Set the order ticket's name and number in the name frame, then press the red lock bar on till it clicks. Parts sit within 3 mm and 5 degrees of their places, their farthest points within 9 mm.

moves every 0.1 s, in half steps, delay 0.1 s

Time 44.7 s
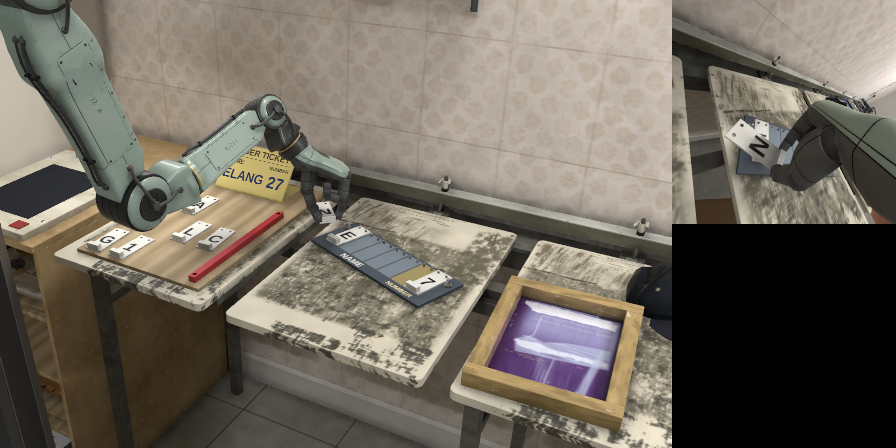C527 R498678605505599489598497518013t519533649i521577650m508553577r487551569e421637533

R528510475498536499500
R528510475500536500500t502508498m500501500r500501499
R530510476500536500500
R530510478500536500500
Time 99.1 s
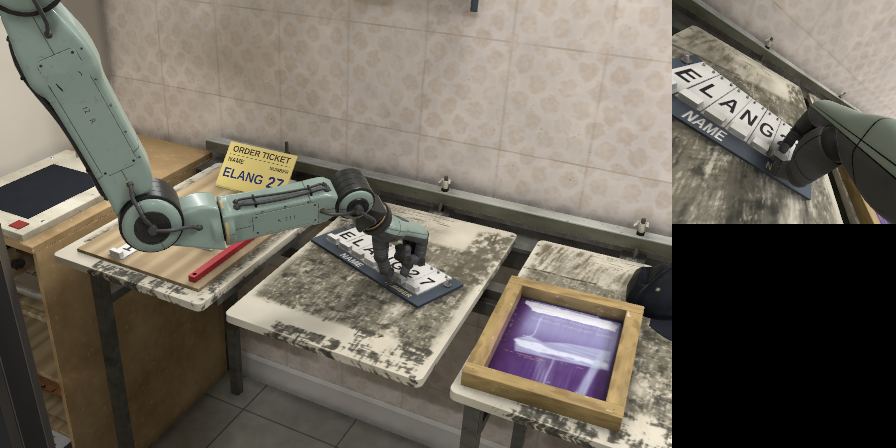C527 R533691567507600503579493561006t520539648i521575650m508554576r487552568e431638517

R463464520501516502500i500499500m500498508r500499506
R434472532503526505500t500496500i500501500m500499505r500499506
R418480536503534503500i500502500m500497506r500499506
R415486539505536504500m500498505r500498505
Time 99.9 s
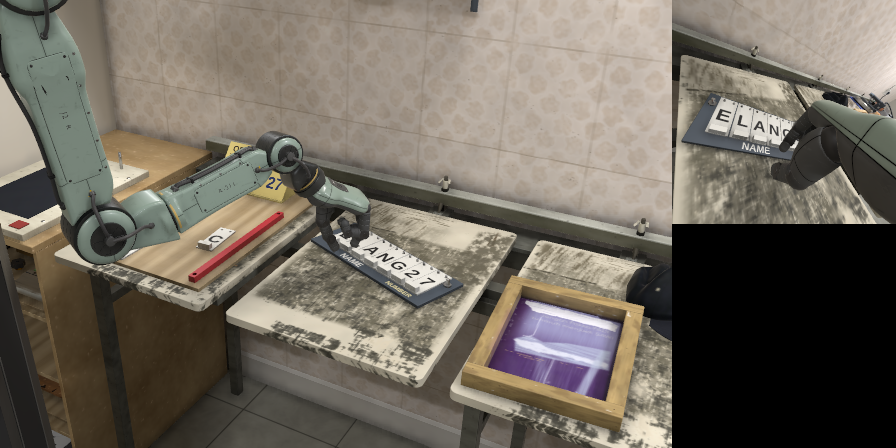C527 R501680579505600507597494522009t520535648i521578650m508550587r487549579e407642512

R412502540505536504500
R414504541508536502500m499501501
R412506540507536504500m499501501
R410508540505534504500
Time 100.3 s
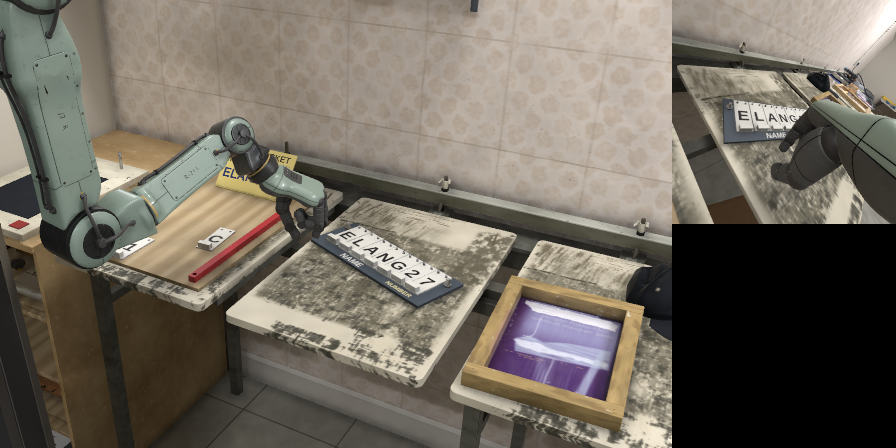C527 R483679587507599510600494497010t520535648i521578650m508551588r487548580e404642510

R412510540505534504500m500501501
R412514542505536504500
R415518539504534501500
R424522535504530501500
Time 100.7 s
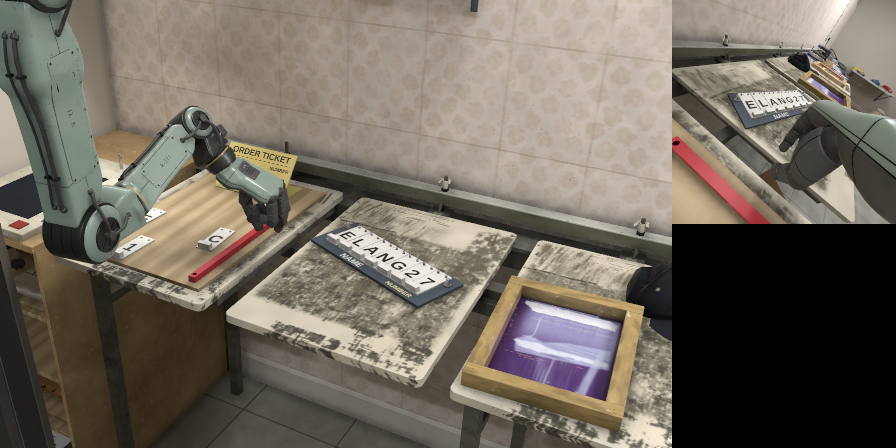C527 R461680596510599513594495466011t520535648i521578650m508552590r487548580e405642516

R444528527503522503500
R463528520501514504500
R482520511
hold
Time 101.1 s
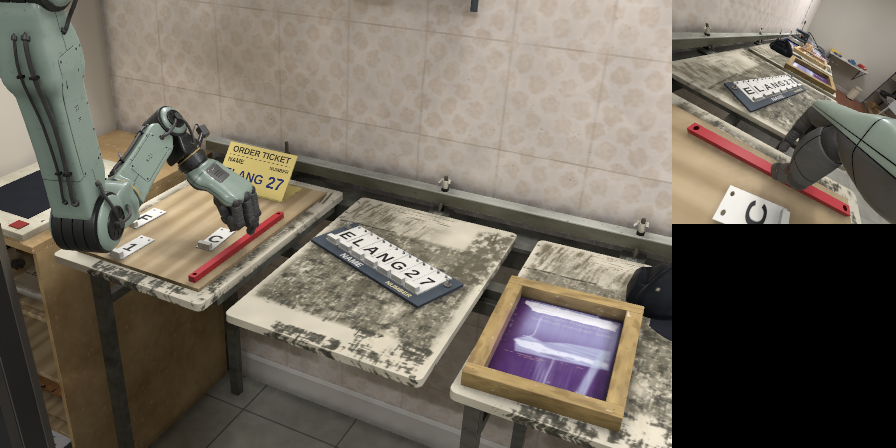C527 R450685601512598514588496452011t520535648i521578650m508553590r487548580e405641520

hold
hold
R502504501500500500500
R501506502
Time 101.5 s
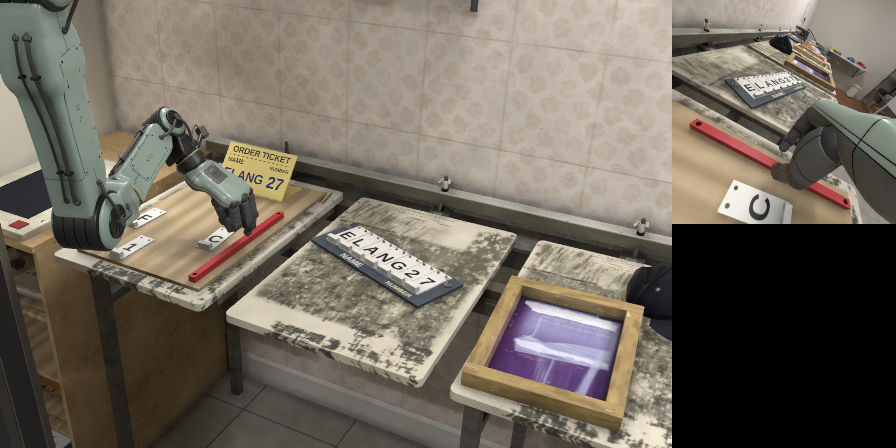C527 R449685601511598514588497452011t520535648i521578650m508553590r487548580e405641521

R501516502
R502526501
R502532501
R502530501t500501500i500499500
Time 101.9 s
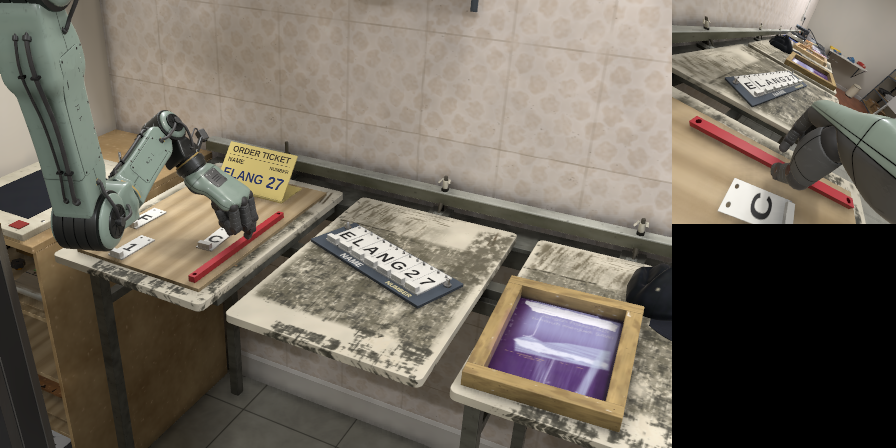C527 R449688601512598513587496452011t520535648i521578650m508553590r487548580e405641521

R502526501t500502500i500498500r500500499
R501520502t500505499i500494499m500500497r500500497
R501512502t500499500i499500500m500500499r500500499
Rt500503499i500497499
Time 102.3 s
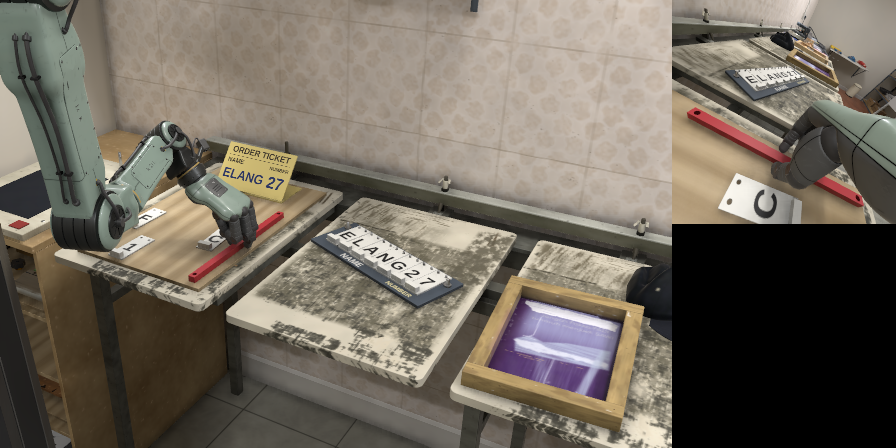C527 R449693601512598514588496452006t519538648i521574650m508553588r487549578e405641520

Rt500499501i500500501m500500502r500500502
R504506501t500502501i500497501
Ri500497501
R504506501500500500500t500504501i501494500
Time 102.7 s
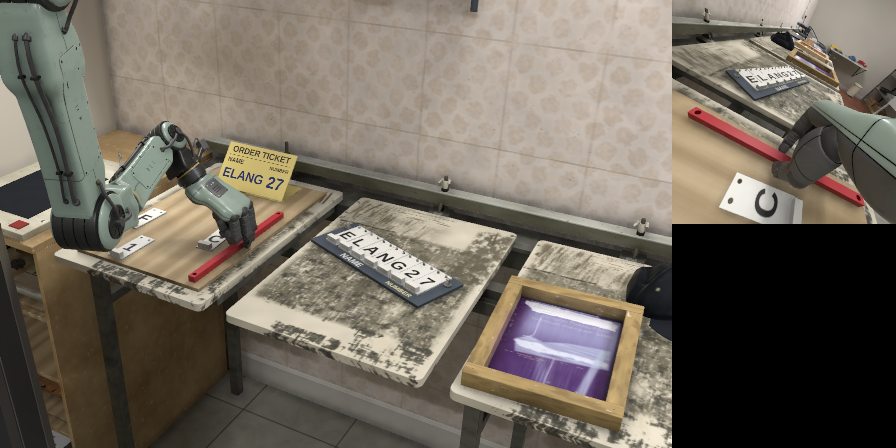C527 R449693601511598514588497452005t519538649i521573651m508553590r487548580e405641520

Rt500505500
Rt501502499i501496499
Rt501506498i501493498m500500498r500500498
Rt501510497i501490497m500499496r500500496
Rt502512496i502489496
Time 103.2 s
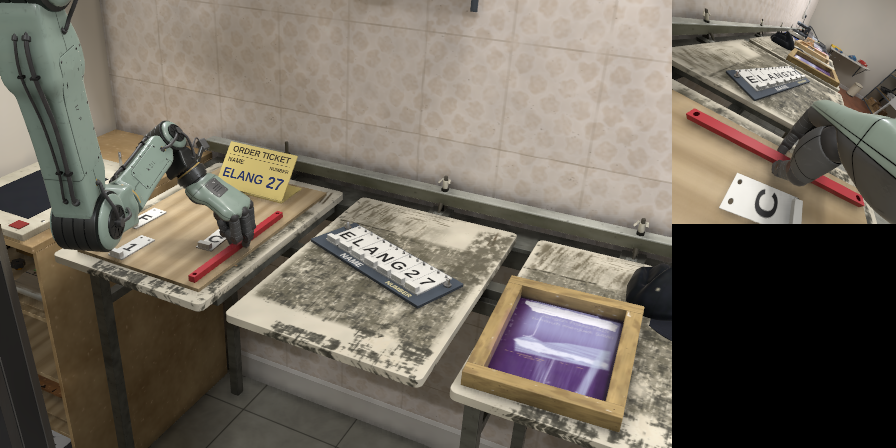C527 R449693601511598514588497452003t519539649i522570651m508553589r487549579e405641520

Rt502512497m500500496r500500496
R502502501i502489497m500500496r500500497
R502492499m500500496r500500497
R504480501i501491497m500500496r500501497
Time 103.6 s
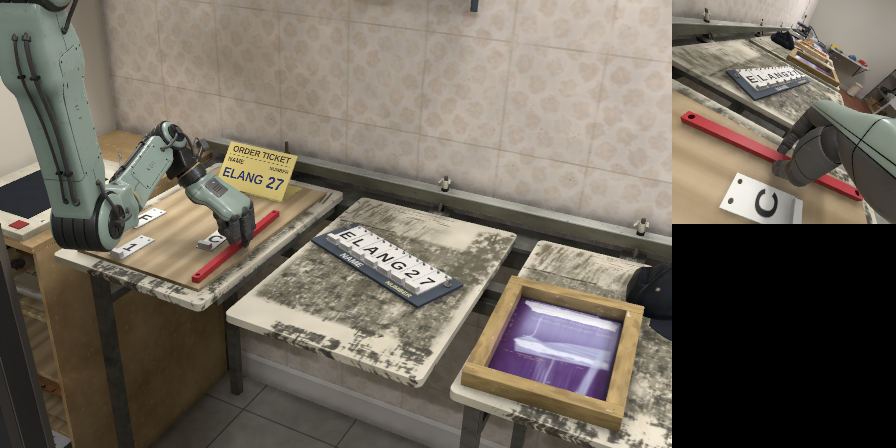C527 R449693601511598514588497452002t519540649i522569650m508552584r487549574e405641520

R504474501t501507498i500494498m500500496r500501497
R501472502t501506498i500495498m500501497
R502484501t502507498i501493498r500501498
Rt501508498i501492498
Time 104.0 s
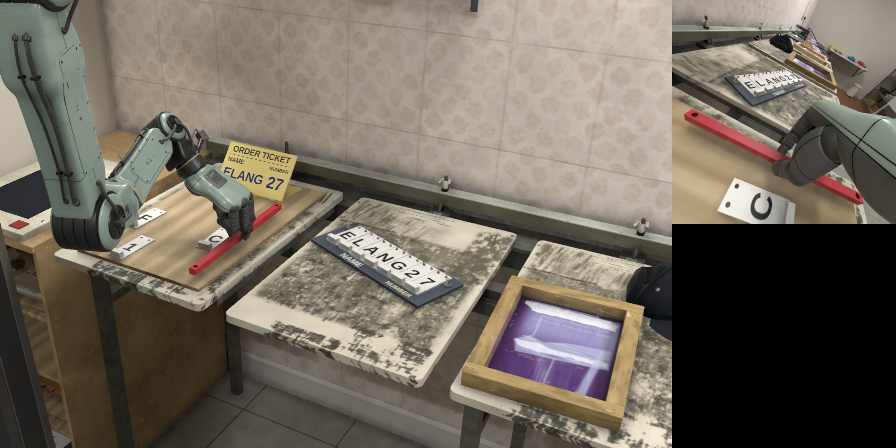C527 R449686601511598514588497452003t519539649i521570651m508553579r487550571e405641520

Rt502510498i502491498m500501499r500501498
Ri502490497m500501498
Rt502511497i502489496r500501498
Rt502512497i501488496m500500498
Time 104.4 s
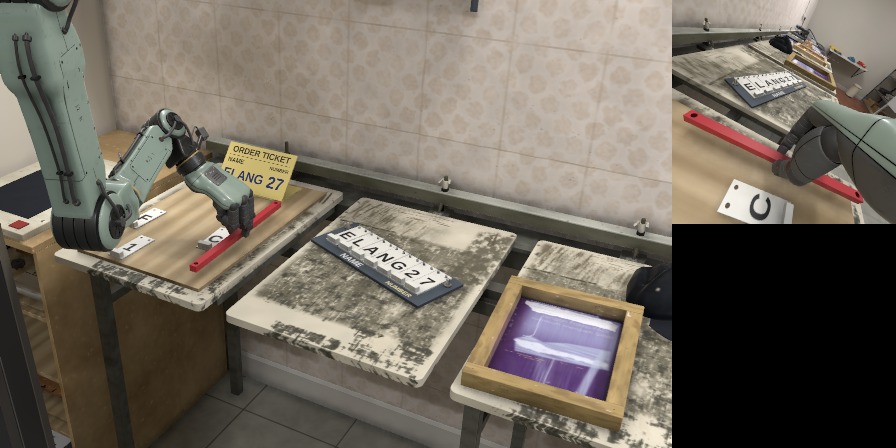C527 R449686601511598514588497452003t519540649i522570651m508554578r487551569e405641520

R501502502
R499502502
hold
hold
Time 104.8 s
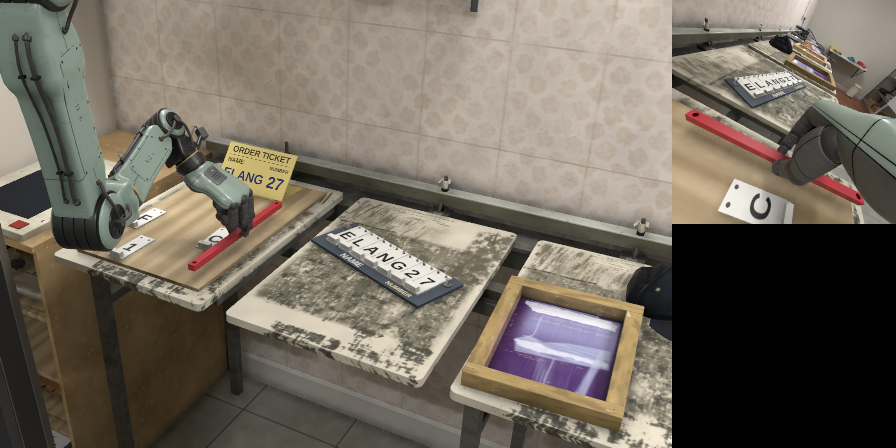C527 R449686601512598514588497452003t519540649i521570651m508554576r487551568e405641520

hold
R517486499500494500500
R536472498500488500500
R558470495500480500500
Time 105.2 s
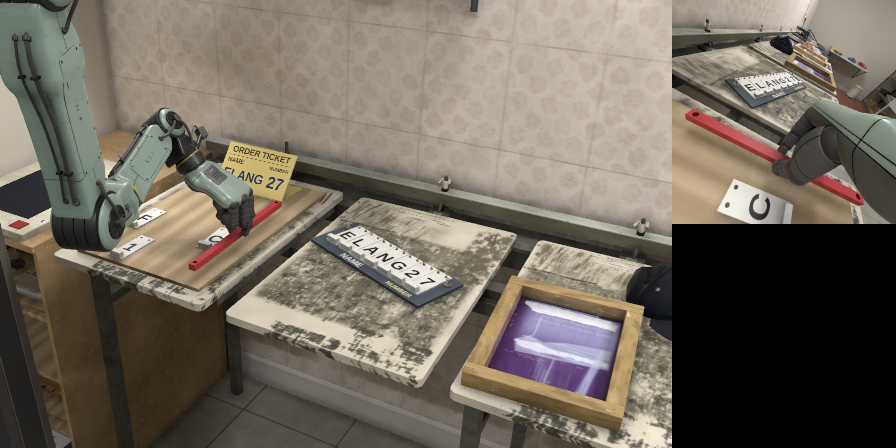C527 R450685601511598514588496453003t519540649i521570651m508554576r487551567e405641520

R578476492500470500500
R588482492500466500500
R592486493501464498500
R594492493501464498500
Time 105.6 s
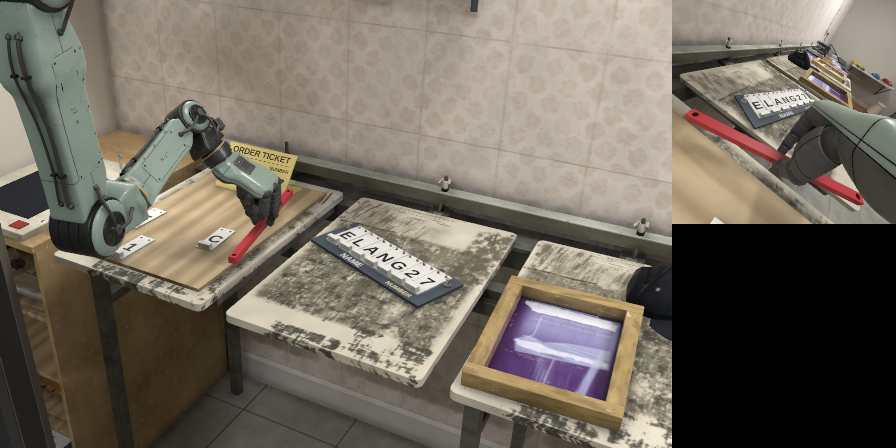C527 R465678599507598516596497472003t519540649i521570651m508554576r487551567e406641517

R594496493501464498500
R594498493501464496500
R594502493501464496500
R592506493499464498500
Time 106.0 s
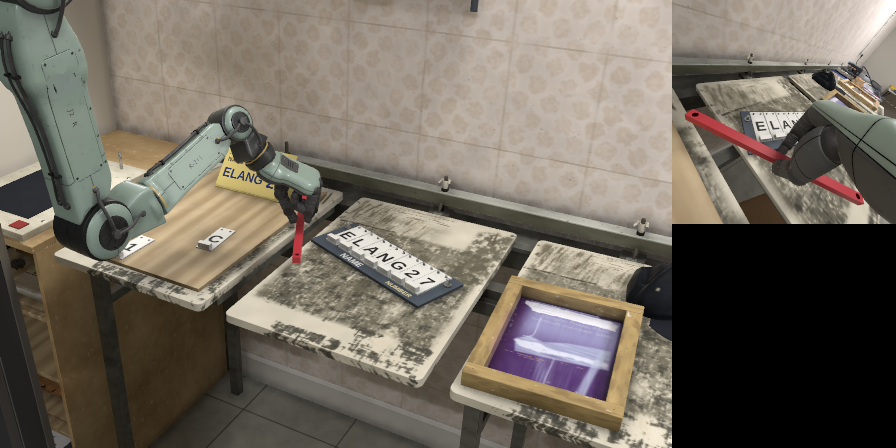C527 R486676598503598518600497500003t519540649i521570651m508554576r487551567e409641516

R594508493499464498500
R594510493501464498500
R594514493502464499500
R594518493501464498500
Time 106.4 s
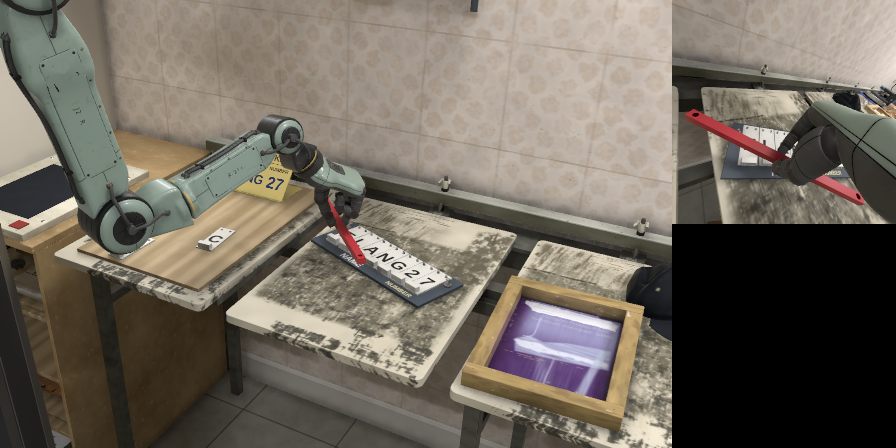C527 R508677596498598518595496531003t519540649i521570651m508554576r487551567e421639522

R594522493501464498500
R587528495501466498500
R578534497501472498500
R557536499501480498500
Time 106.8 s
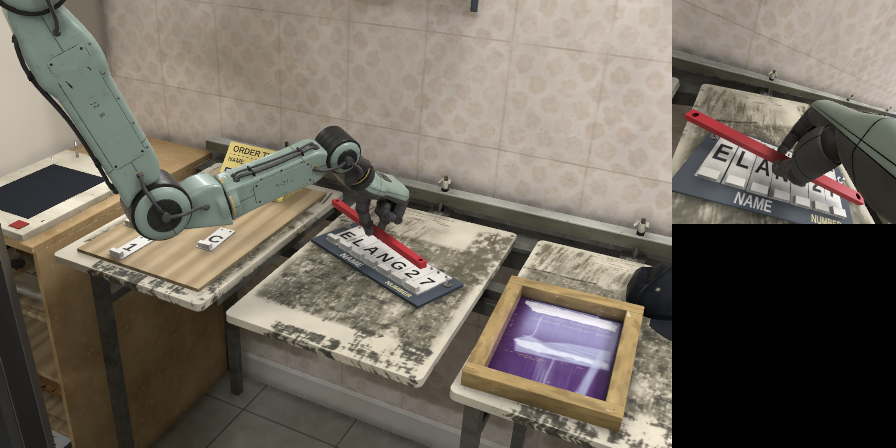C527 R525681594495598517585496552003t519540649i521570651m508554576r487551567e434635525

R535534500502488499500
R516524501
hold
R504506501500500500500
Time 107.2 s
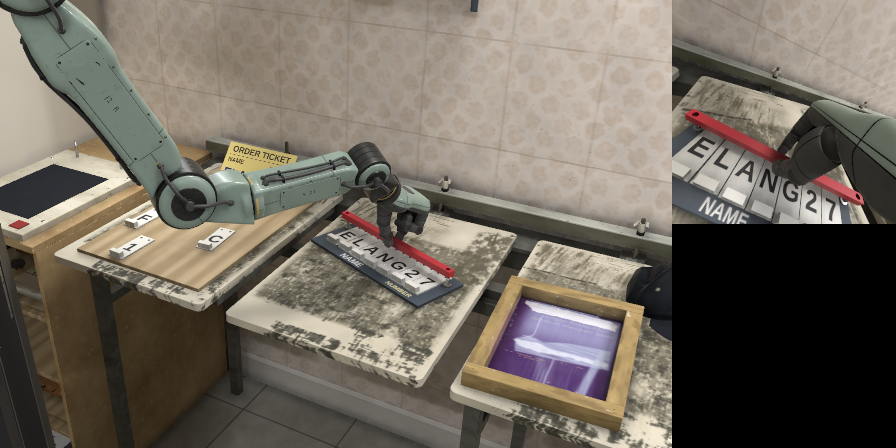C527 R533686593494598517579495561003t519540649i521570651m508554576r487551567e443632527

hold
R505508504
R507512504
R508514502
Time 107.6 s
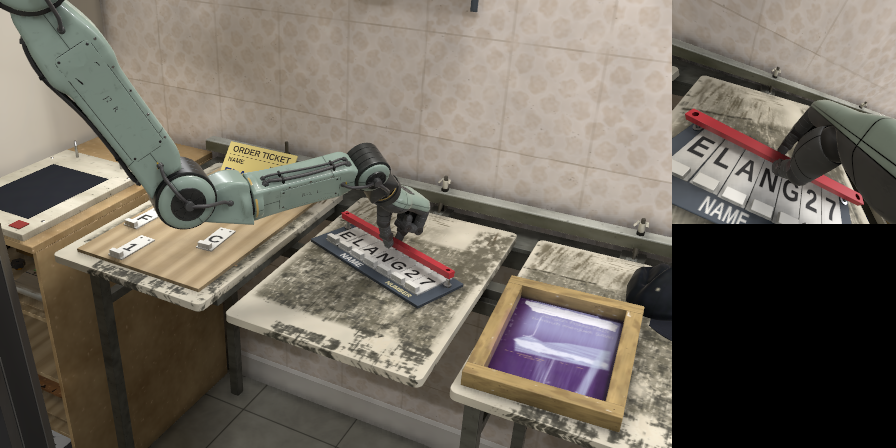C527 R533686593494598517579495561003t519540649i521570651m508554576r487551567e443632527

R506516502
R506516502
R506516502
R506516502
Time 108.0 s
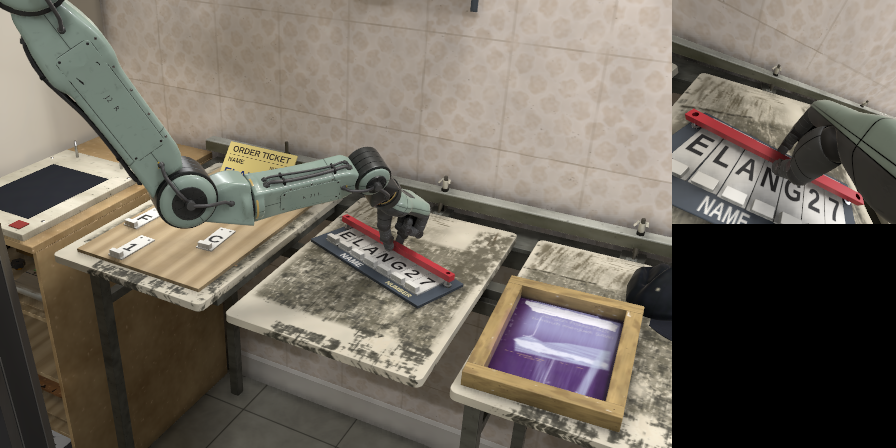C527 R533689593493598517579495561003t519540649i521570651m508554576r487551567e443632527

R504516501
R504516501
hold
hold
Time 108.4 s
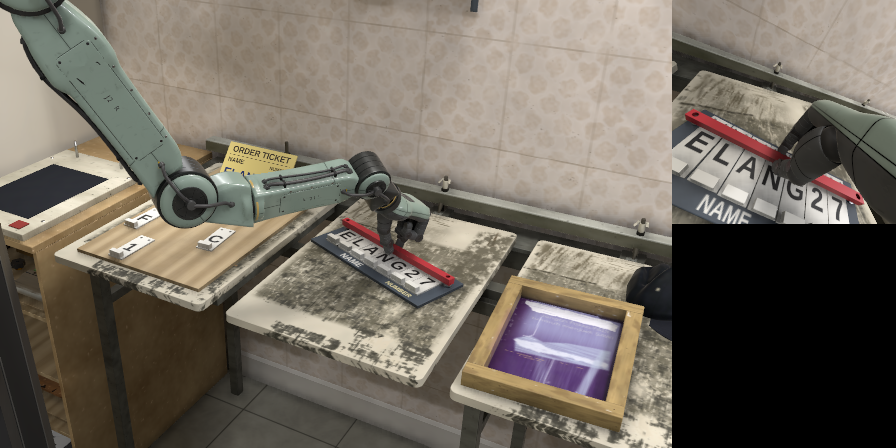C527 R533691593494598517579495561003t519540649i521570651m508554576r487551567e443632527

hold
hold
R506508502
hold
R506508502
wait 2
Rt501506498i501494498
Rt499500500i500499500
Rt500499500i500501500
hold
Rt500499500i500501500
Ri500501500
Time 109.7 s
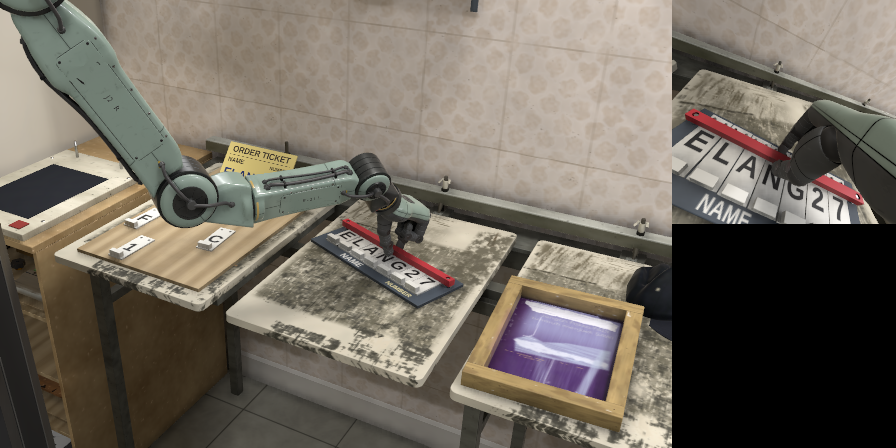C527 R533691593494598517579495561006t519538649i521572651m508554576r487551567e443632527

Rt500495500i499505500m500500501r500500501
Rt500495500i499507499m500501504r500498505
Ri499504499m500500506r500499506
Rm500498509r500499506
Rt501498499m500498507r500499506
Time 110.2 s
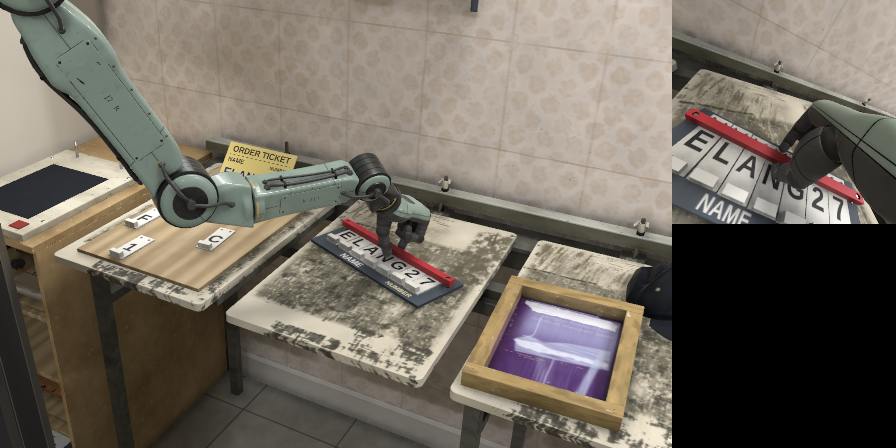C527 R533691593494598517579495561013t519534649i520578650m508554580r487550572e443632527

Ri500499500m500501504r500499506
R505502504t501500500m500500503r500499504
R506494502t500502500m500500503
R502488499t500503500
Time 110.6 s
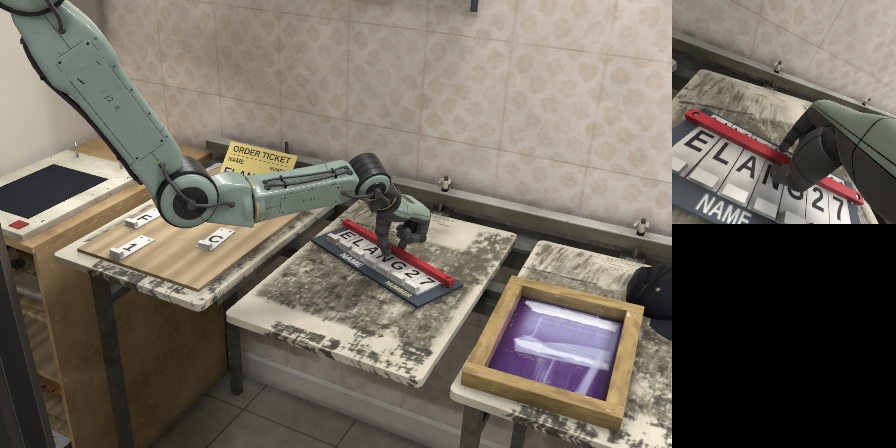C527 R534691593494598517579495561013t520533648i521577650m508553587r487549579e443632527

R497490495500498500500r500500501
R494496494499498502500
R492500493
R494504494498498501500
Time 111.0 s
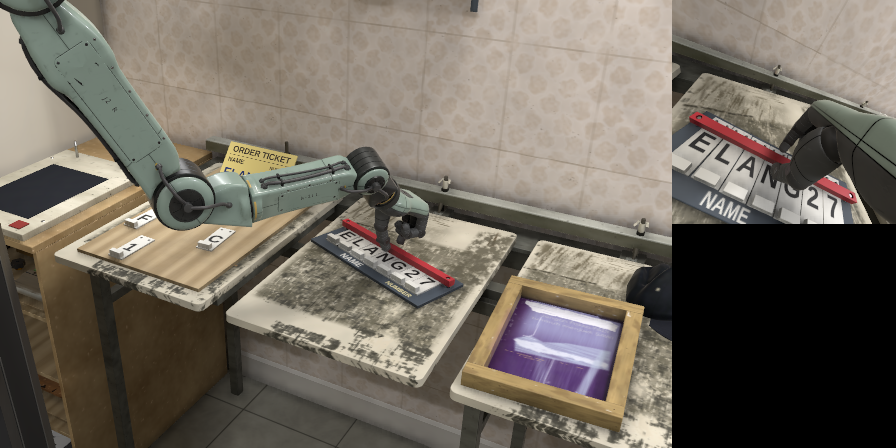C527 R532688592493598517579495561010t520535648i521577650m508552589r487549580e442632526

R494508494
R495514494499498502500
R501518498
R504520501
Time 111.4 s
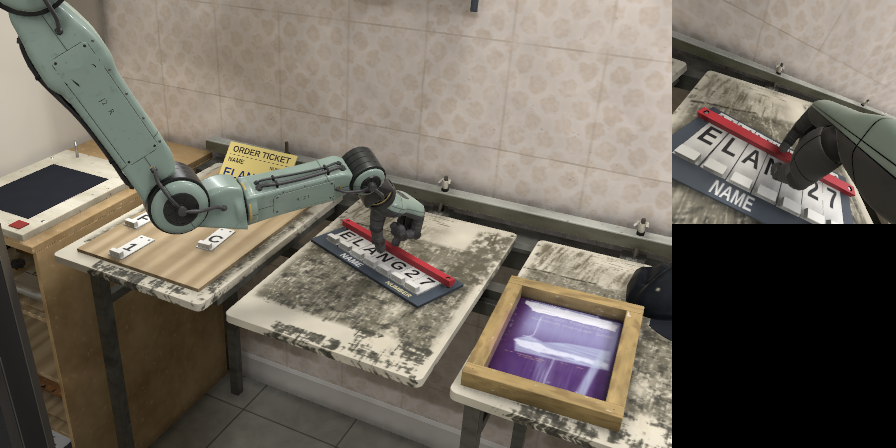C527 R530688590492598516578496562010t520535648i521577650m508552589r487549580e440633525

R504526501
R502532501
R500538500i500502501
R500542500i499503501
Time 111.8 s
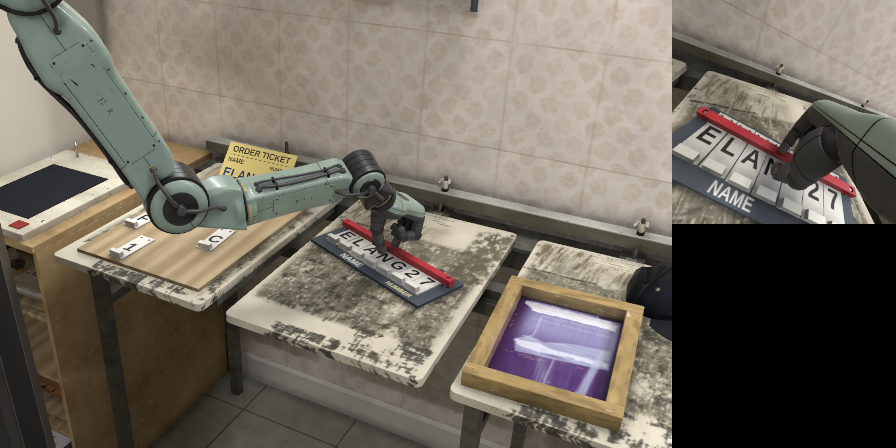C527 R530689591494598517578494562009t520535648i521574649m508552589r487549580e440633525

R498546499i499504501
R496548499i499506502
Ri499507502
Ri498509503
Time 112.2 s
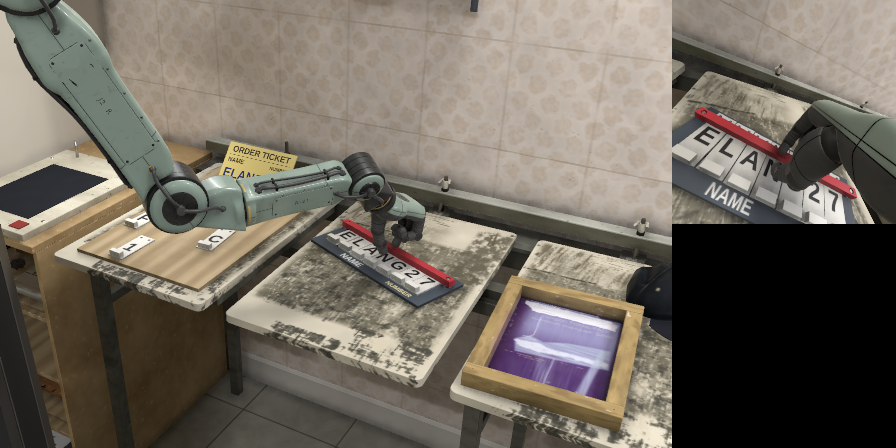C527 R531689591495598518578492562008t520536648i522572649m508553589r487549580e440633525

hold
Ri498510503
R495536496i498511503
R497518497i498512503
R498490499t499496500i497516502
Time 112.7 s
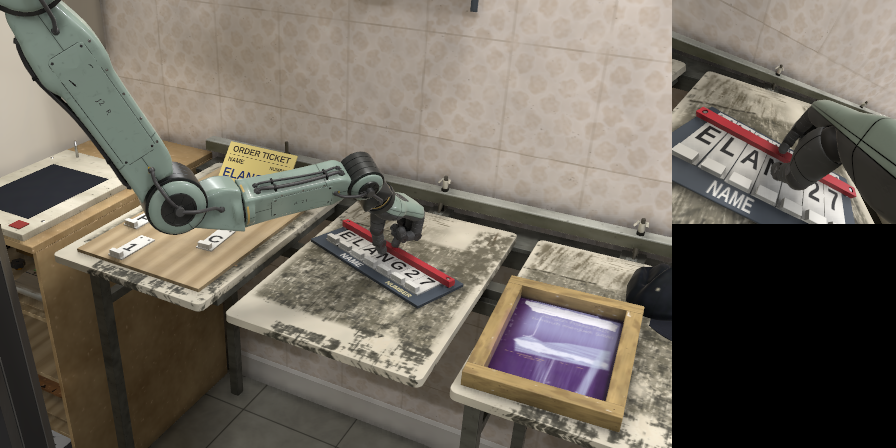C527 R530689590495598518578493562009t520536648i521575650m508553589r487549580e440633525

R502458501496500505500t499492501i497519501
R501428496t500490501i499510499
R496416486t500492500i500501498
R489428474i501496499
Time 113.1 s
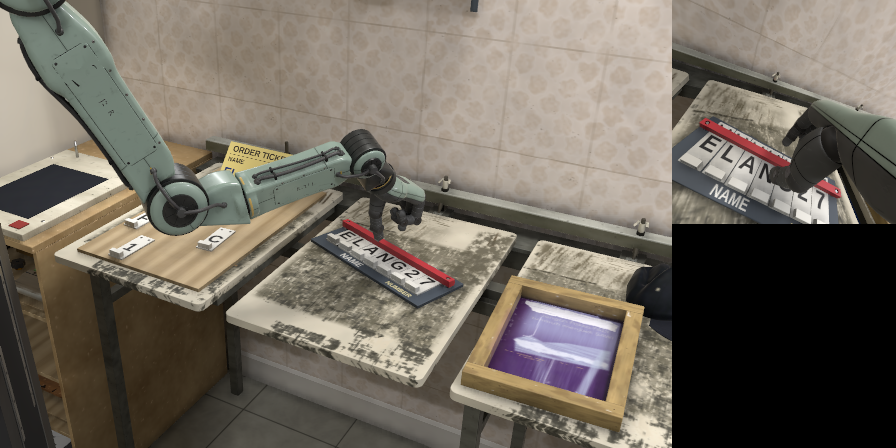C527 R529674589493598516578496562027t519526649i519592651m508553589r487549580e439634524

R485450460
R483472453
R483490459i500499500
R491500474
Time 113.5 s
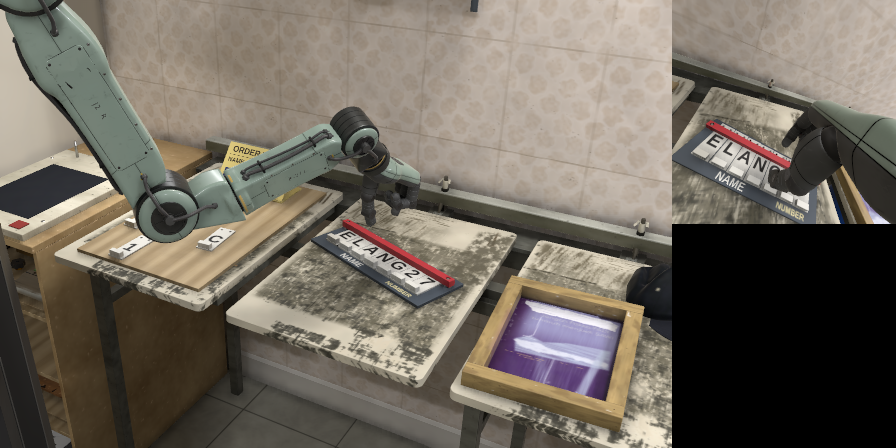C527 R524665579493598516578496562027t519524648i519589650m508553589r487549580e435636520

R499506489
hold
hold
R504504501
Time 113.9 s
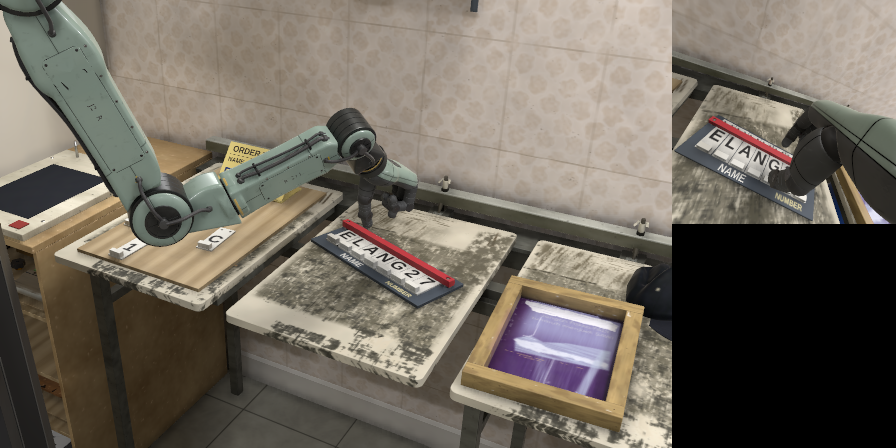C527 R524666578492598516578496562027t519524648i519589650m508553589r487549580e435636520

hold
hold
hold
hold
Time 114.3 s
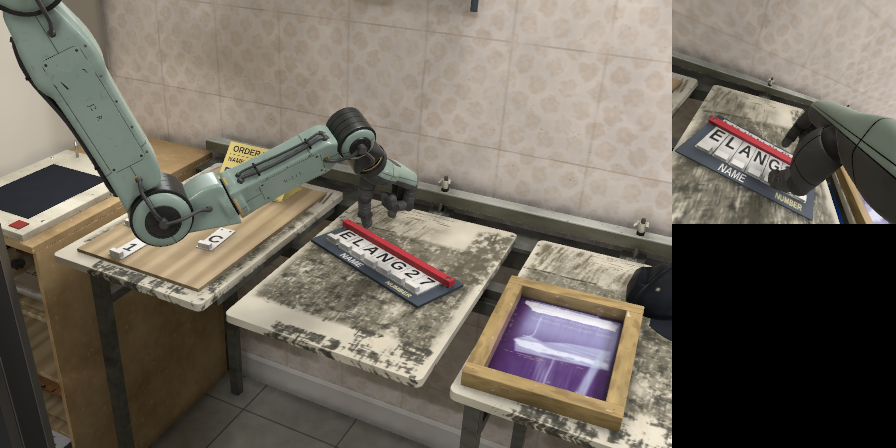C527 R524665578492598516578497562027t519524648i519589650m508553589r487549580e435636520

hold
hold
hold
hold
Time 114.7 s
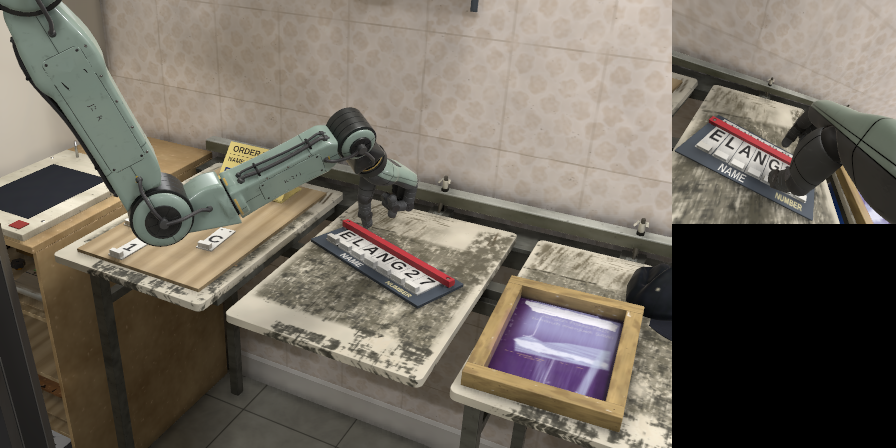C527 R524665578492598516578497562027t519524648i519589650m508553589r487549580e435636520

hold
hold
hold
hold
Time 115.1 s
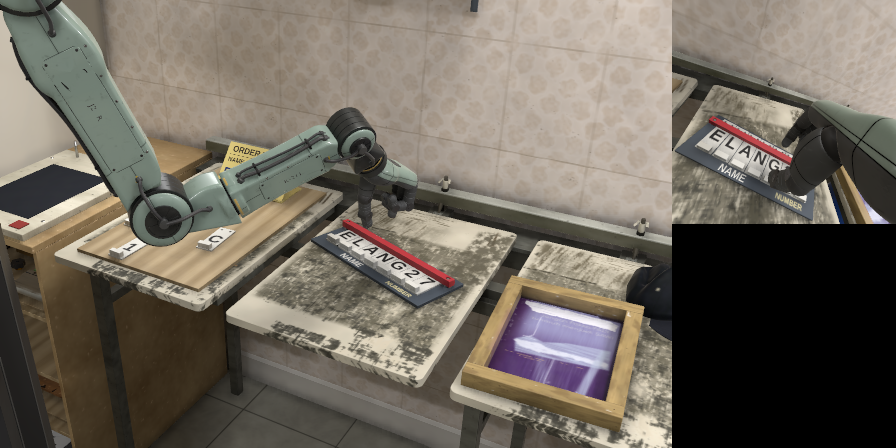C527 R524665578492598516578497562027t519524648i519589650m508553589r487549580e435636520

done
